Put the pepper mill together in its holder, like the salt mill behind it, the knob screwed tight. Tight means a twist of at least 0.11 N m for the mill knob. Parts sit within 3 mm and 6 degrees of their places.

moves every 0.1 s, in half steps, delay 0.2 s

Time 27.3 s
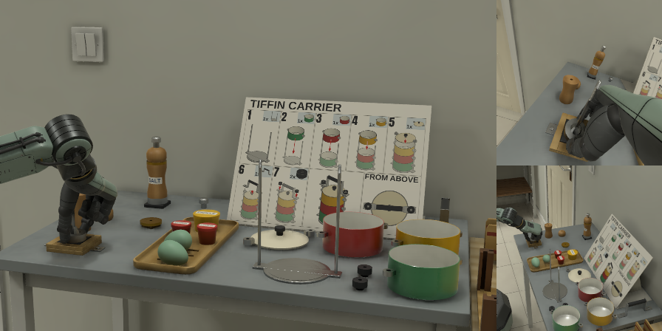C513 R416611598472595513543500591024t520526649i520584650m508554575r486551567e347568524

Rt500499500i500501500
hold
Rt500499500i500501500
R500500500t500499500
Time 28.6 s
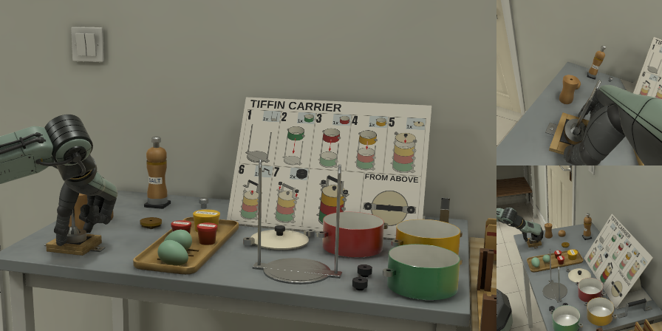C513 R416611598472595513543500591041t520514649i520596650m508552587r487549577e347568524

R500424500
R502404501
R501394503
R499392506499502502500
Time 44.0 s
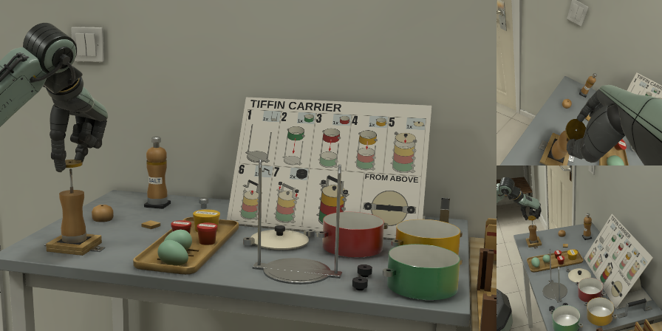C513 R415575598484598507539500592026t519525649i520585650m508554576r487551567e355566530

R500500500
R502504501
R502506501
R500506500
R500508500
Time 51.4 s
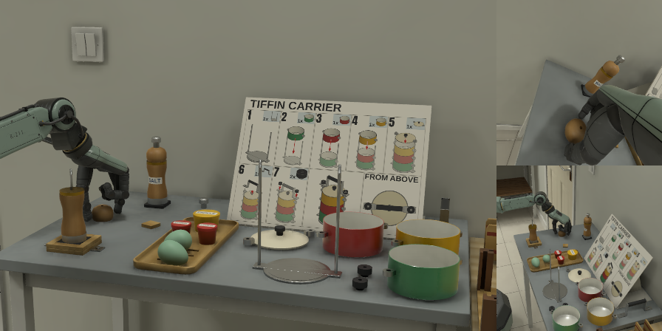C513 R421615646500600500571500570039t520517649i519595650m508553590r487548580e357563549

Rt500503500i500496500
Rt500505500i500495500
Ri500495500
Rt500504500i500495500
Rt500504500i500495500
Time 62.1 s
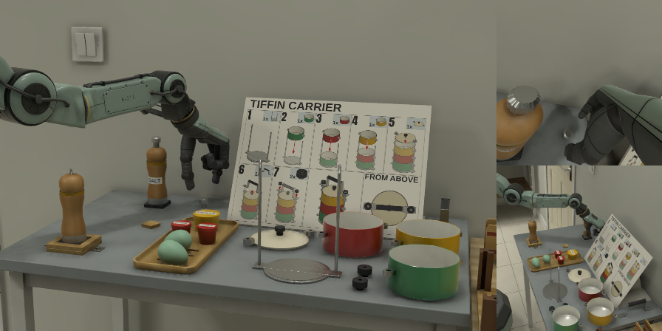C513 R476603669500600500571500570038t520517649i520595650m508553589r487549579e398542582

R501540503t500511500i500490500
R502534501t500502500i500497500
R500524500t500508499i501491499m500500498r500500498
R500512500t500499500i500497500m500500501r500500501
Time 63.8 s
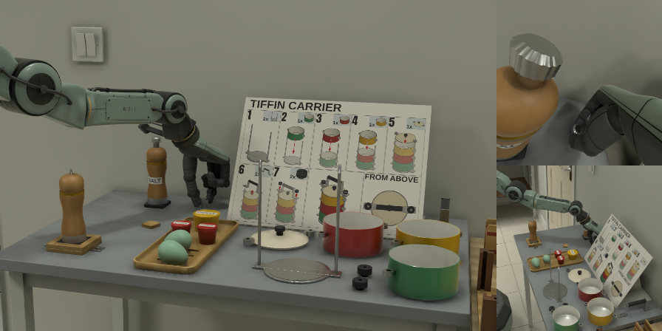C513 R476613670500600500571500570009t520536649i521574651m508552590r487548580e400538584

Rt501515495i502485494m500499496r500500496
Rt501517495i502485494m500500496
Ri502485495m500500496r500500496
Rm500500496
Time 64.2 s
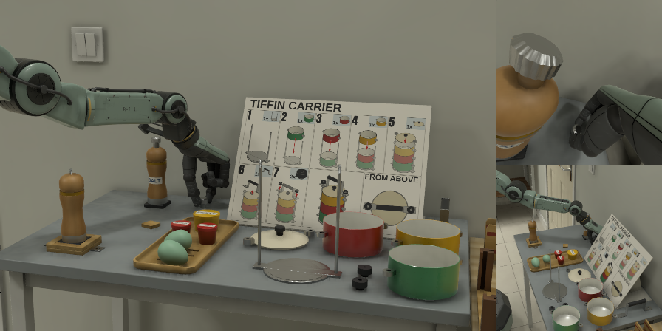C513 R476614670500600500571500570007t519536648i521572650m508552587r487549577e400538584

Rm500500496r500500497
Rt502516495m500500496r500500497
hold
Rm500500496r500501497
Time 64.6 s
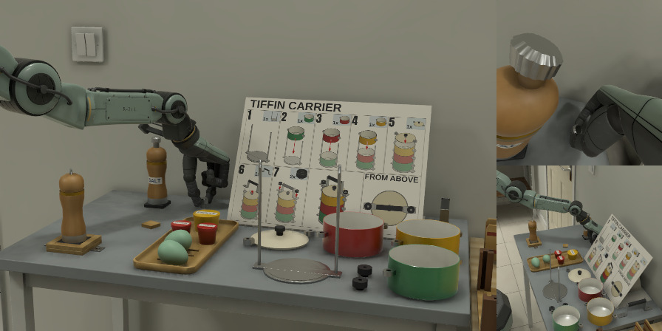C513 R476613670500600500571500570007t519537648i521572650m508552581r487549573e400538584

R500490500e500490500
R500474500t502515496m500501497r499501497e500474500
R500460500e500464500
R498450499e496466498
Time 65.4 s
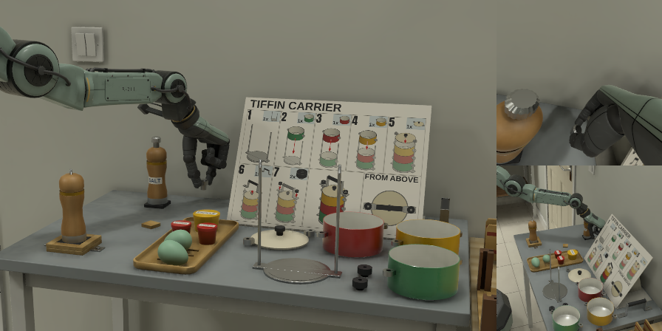C513 R476600670500600500571500570007t519537648i521572650m508554576r486551568e400527584

R500474500e503456504
Re503470504
hold
hold
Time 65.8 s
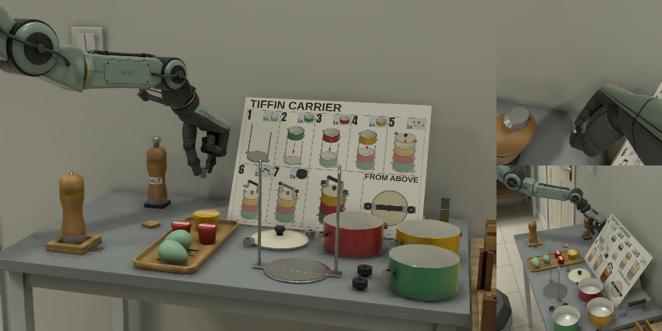C513 R476594670500600500571500570007t519537648i521572650m508554576r486552568e400520584

R500498500
hold
R499494497
R493482492
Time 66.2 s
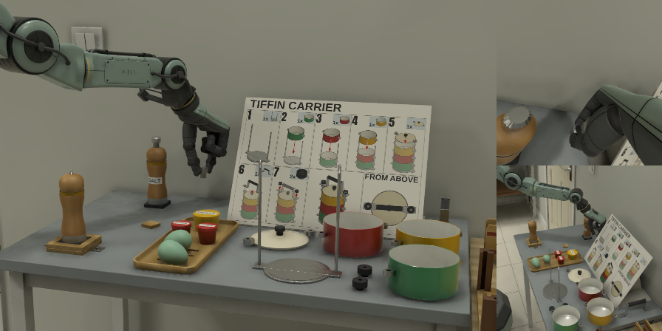C513 R476595670500600500571500570007t519537648i521572650m508554576r486552568e400519584

R486474484t503516496
R479474476
R474474468
R469478464
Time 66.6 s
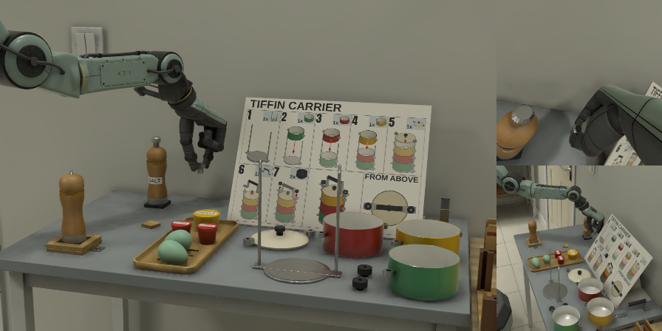C513 R473590667500600500571500570007t520537648i521572650m508554576r486552568e396528580

R467480463
R464480457
R457480449
R452480444
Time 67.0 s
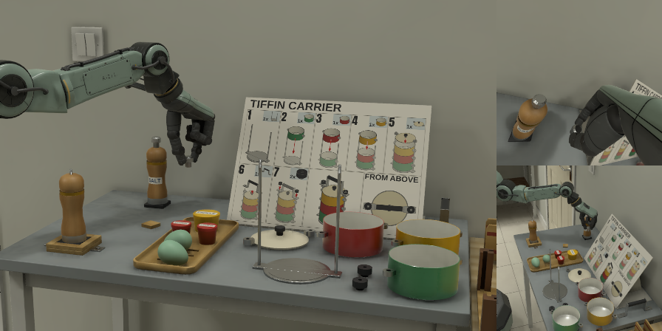C513 R466585658501600501571499570007t520537648i521572650m508554576r486552568e388540572

R446478439
R441478431
R436478427
R434478423
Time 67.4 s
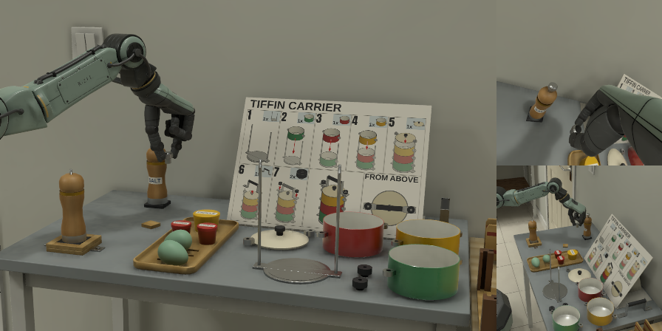C513 R454580644501600501571499570007t520537648i521572650m508554576r486552568e379552561

R432478422
R432478422
R433476421
R433476421
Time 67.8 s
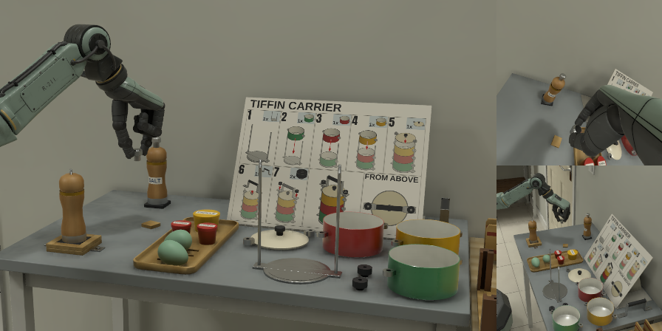C513 R439575627501600501571498570007t520537648i521572650m508554576r486552568e368560549

R432478422
R432482422
R436486427
R445492436
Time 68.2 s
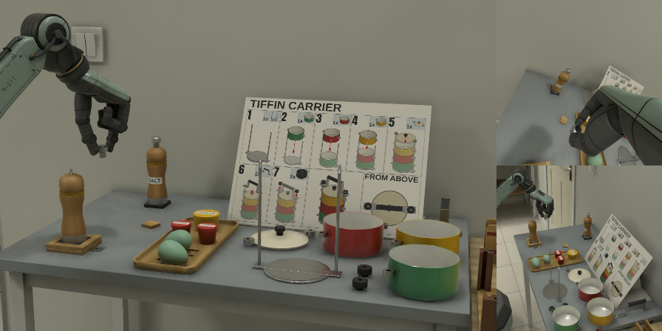C513 R424570609501600501571499570007t520537648i521572650m508554576r486552568e356565537

R461504453
R479516476
R491516491
hold
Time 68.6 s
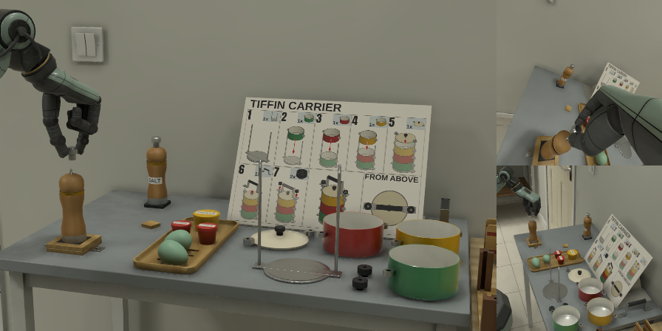C513 R415570599501600501571499570007t520537648i521572650m508554576r486552568e348567529

hold
hold
hold
R501502498
R503506499
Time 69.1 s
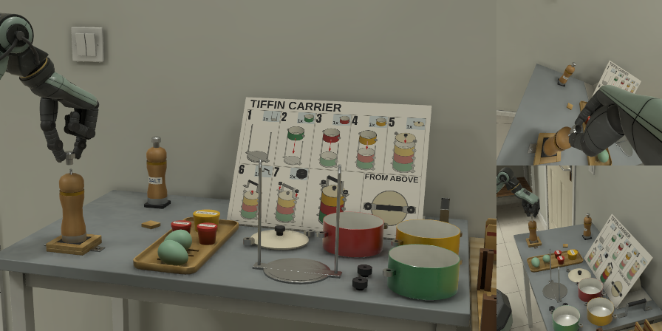C513 R415571599500600500571500570007t520537648i521572650m508554576r486552568e347567528

R503508499
R500508500500502500500
R500506500
R500506500
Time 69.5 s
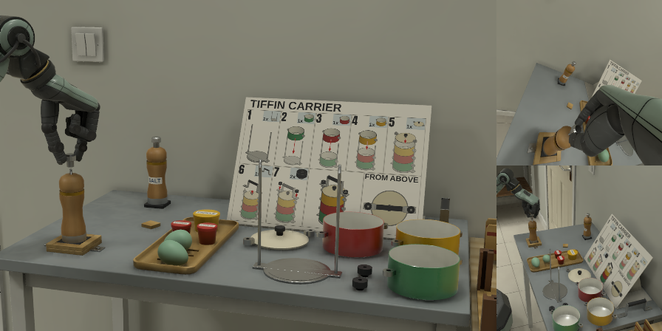C513 R415572598500600500571500570007t520537648i521572650m508554576r486552568e347567528

R500508500
R500510500
R500508500
R500504500
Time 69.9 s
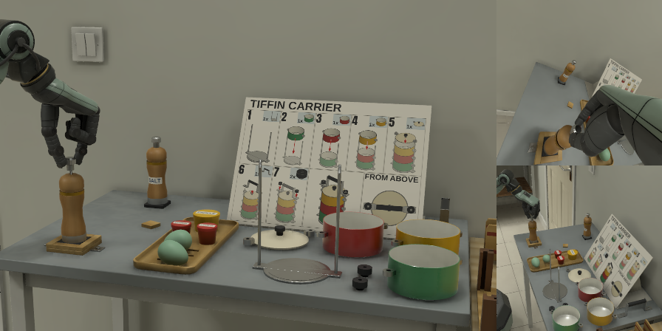C513 R415574598500600500572500570007t520537648i521572650m508554576r486552568e346568527

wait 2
Rt501506498i501494498m500500501r500500501
Rt500497500i500503500m500500502r500499502
Rt499495500i501505500m500500503r500499503
Rt495497500i505503500m500500503r500499503
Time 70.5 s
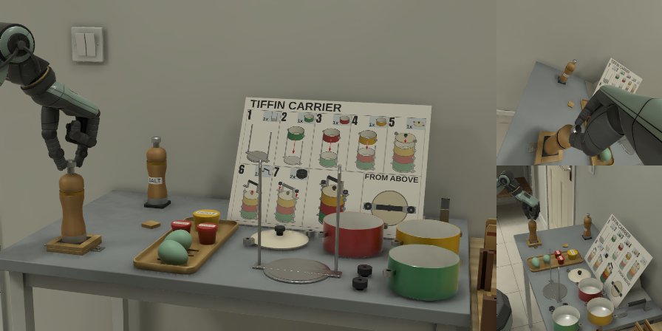C513 R415575598500600500572500570008t520537648i521573650m508554576r486552568e345568526

Rt489501500i511499500m500500503
Rt485506500i513494500m500500503r500500502
Rt487508500i511492500r500500502
Rt495508500i504492500m500500502
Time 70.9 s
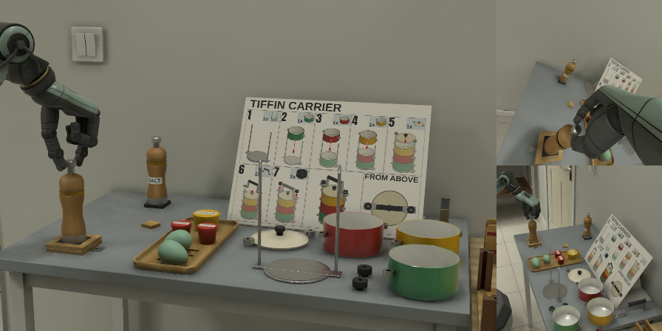C513 R415575598500600500572500570012t512534648i529576650m508554580r486550571e345568526

Rt503509500i498491499
Rt508510499i495490497r500500501
Rt509506500i496493498m500500501
Ri496495498r500500501
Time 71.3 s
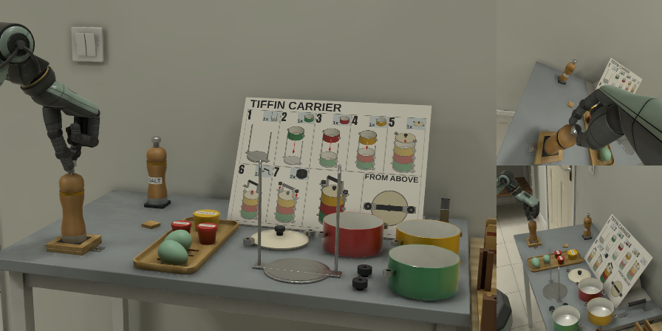C513 R415575598500600500572500570000t506543649i535566650m508554583r486551573e345568526

Rt508504499i495495498
Rt509504499i494495498
Rt510504498i494495497
Rt511505498i494495497m500500501r500500501
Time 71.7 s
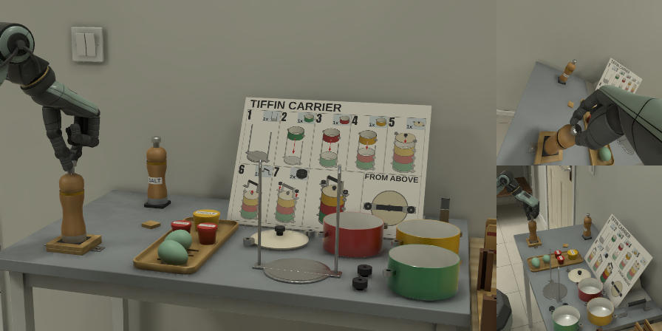C513 R415575598500600500572500570001t508541649i531568650m508554583r486551574e345568526

Rt511507498i494494497
Rt510508497i495493497
Rt509509497i497492497
Rt504500500i497500500
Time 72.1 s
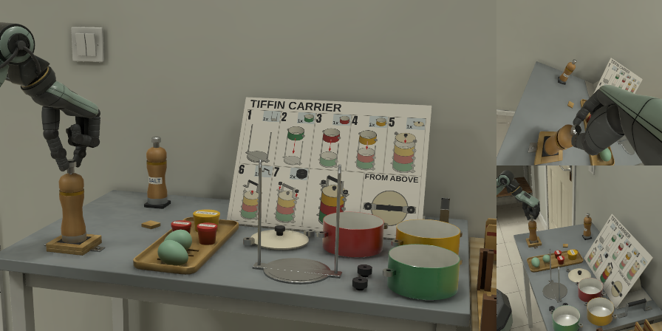C513 R415575598500600500572500570007t515537649i525572650m508554584r486551575e345568526

Rt502498500i499503500
Rt501496500i500505500
Rt498497499i503503499
Rt491500500i508500500
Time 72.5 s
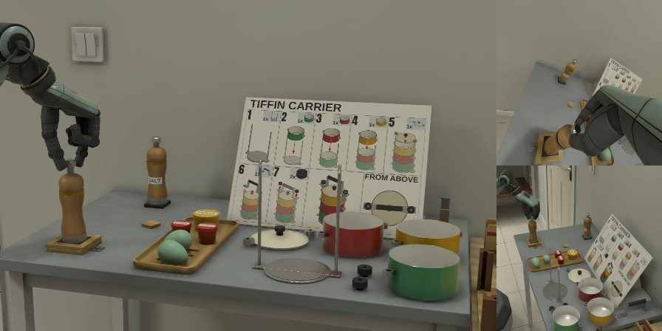C513 R415575598500600500572500570011t519535649i521575650m508554584r486551575e345568526

Rt486505500i513496500
Rt486508500i513493500
Rt492508500i507492500
Rt500509500i500492499
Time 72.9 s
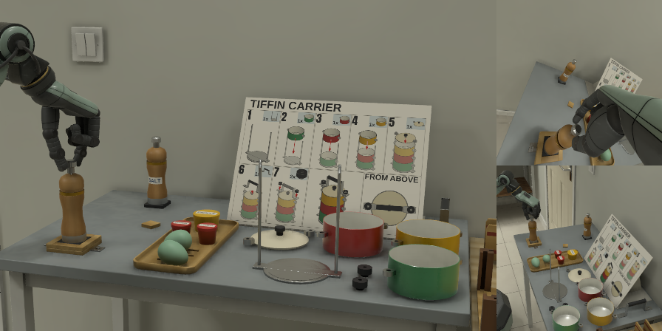C513 R415575598500600500572500570010t509535649i532574650m508554584r486551575e345568526

Rt506510499i495490498
Rt508509499i495491498
Rt508505499i496494498
Rt508504500i496495498
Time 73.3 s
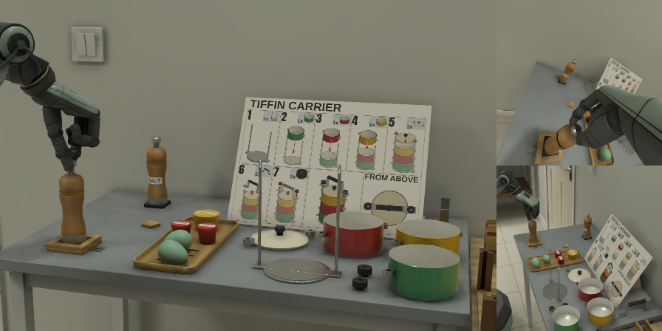C513 R415575598500600500572500570000t506544649i534566650m508554584r486551575e345568526

Rt509504499i495495497
Rt510505498i495495497
Rt511505498i494495497
Rt511506498i494494497
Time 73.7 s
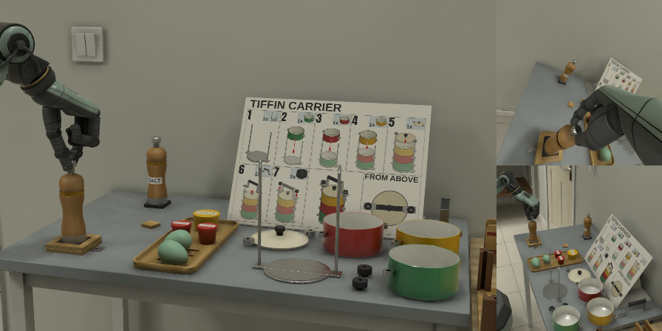C513 R415575598500600500572500570001t508541649i531568650m508554584r486551575e345568526

Rt511507498i494493497
Rt510509497
Ri498492498
Rt503499500i499502500
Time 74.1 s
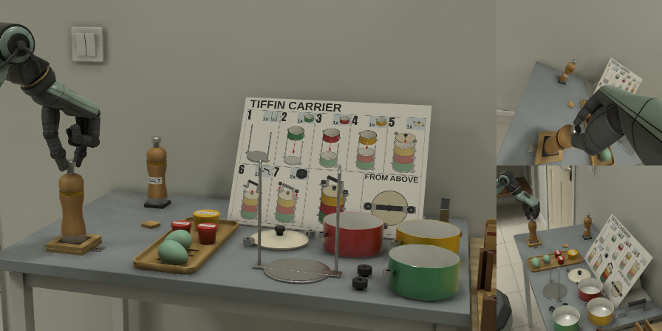C513 R415575598500600500572500570008t518536649i523572650m508554584r486551575e345568526

Rt501496500i500505500
Rt499496500i501504500
Rt494498500i506502500
Rt488503500i511497500
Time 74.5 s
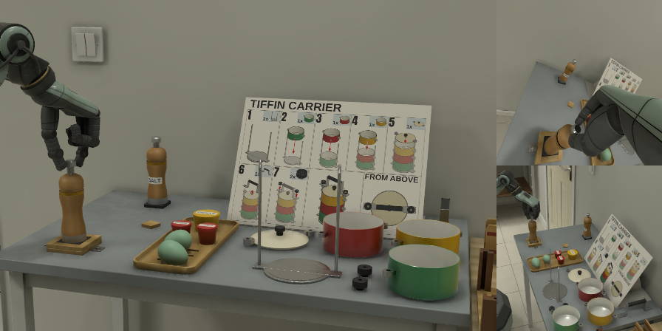C513 R415575598500600500572500570012t520534649i522575650m508554584r486551575e345568526

Rt485507500i513493500
Rt489509499i510492499
Rt497509499i503492499
Rt504509499i497492498
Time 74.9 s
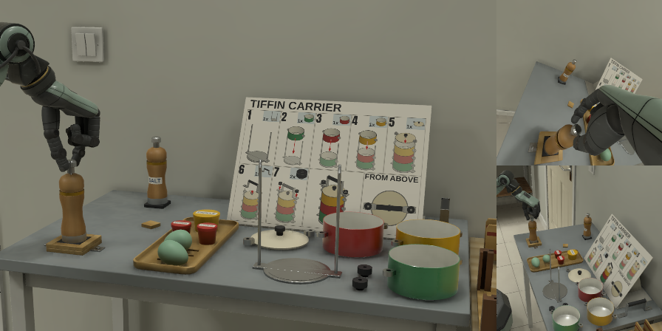C513 R415575598500600500572500570005t505538649i536571650m508554584r486551575e345568526

Rt507509499i494491498
Rt508505500i495494499
Rt508505500
Rt509504500i496495498
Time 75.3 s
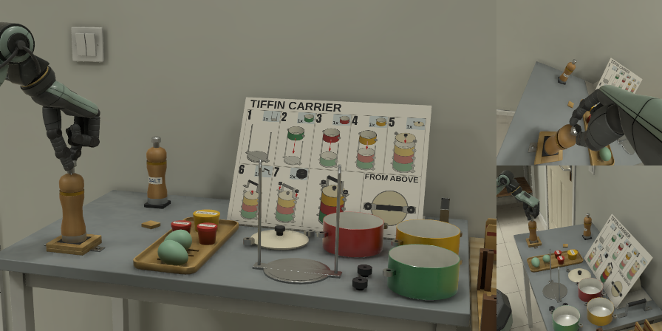C513 R415575598500600500572500570000t506543648i533566650m508554584r486551575e345568526

Rt509505499i495495497
Rt510505498i494495497
Rt511506498i494495497
Rt512507498i495494497
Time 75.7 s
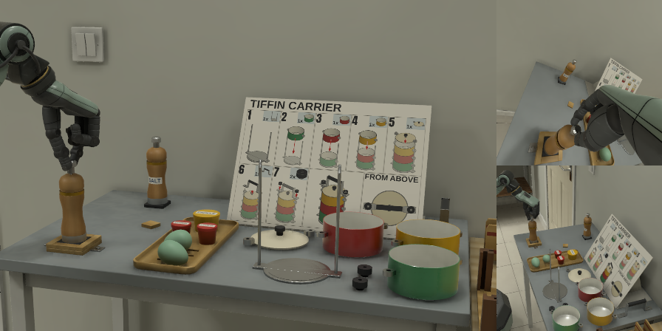C513 R415575598500600500572500570003t510540649i529570650m508554584r486551575e345568526

Ri496493497
Rt509509497i497492497
Rt503499499i497500500
Rt502496499i499503500
